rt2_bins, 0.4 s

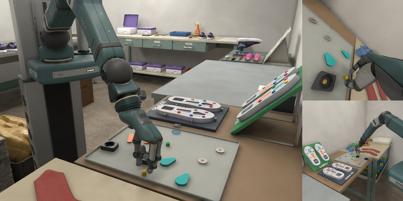R 751 -42 35, 1 -12 -99, 100 9 0, 12, tips 15 27 124, 16 66 126, 7 44 74. Camera 1171 -352 388, -74 58 -34, 62 79 0

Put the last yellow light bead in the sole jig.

0 128 128 119 128 128 128 222 128 128 128 128 128 128 128 128 128
